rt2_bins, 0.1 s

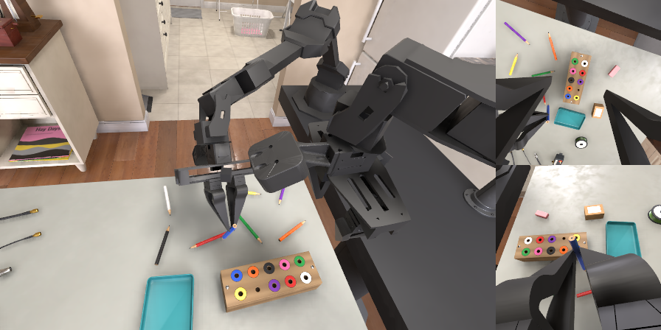R 472 37 943, -6 71 -70, 97 21 13, 6. L 345 89 1032, -7 1 -100, -2 100 1, 66. Camera 516 245 1315, -20 -66 -73, -98 18 10

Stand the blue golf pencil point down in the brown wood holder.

0 127 133 128 138 135 122 255 128 128 128 128 128 128 0
